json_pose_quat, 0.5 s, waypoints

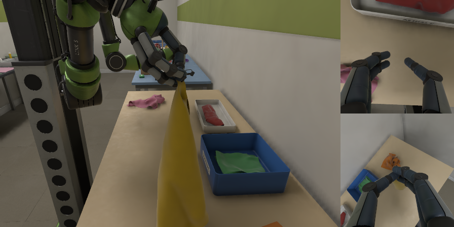R 382 -551 432, 50 -41 -76, -73 -67 -11, 0, tips 0 -4 143, 12 -2 144, -12 5 146. L 473 251 121, 9 0 -100, 0 -100 0, 30, tips 0 24 146, 12 -23 147, -12 -23 147. Base. Camera 352 -929 524, 5 91 -40, 100 -5 0
{"right": {"position": [0.382, -0.551, 0.432], "rotation": [0.089, 0.852, -0.395, 0.332], "gripper": 0.000, "thumb": [0.000, -0.004, 0.143], "index": [0.012, -0.002, 0.144], "middle": [-0.012, 0.005, 0.146]}, "left": {"position": [0.473, 0.251, 0.121], "rotation": [0.000, 0.999, -0.001, 0.046], "gripper": 0.030, "thumb": [0.000, 0.024, 0.146], "index": [0.012, -0.023, 0.147], "middle": [-0.012, -0.023, 0.147]}, "base": [0.000, 0.000, 0.000]}

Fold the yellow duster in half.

{"right": {"position": [0.381, -0.550, 0.432], "thumb": [0.000, 0.020, 0.128], "index": [0.012, -0.019, 0.134], "middle": [-0.012, -0.017, 0.135]}, "left": {"position": [0.472, 0.252, 0.121], "rotation": [0.001, 0.999, -0.001, 0.046], "gripper": 0.031, "thumb": [0.000, 0.024, 0.145]}, "base": [-0.042, 0.067, 0.000]}
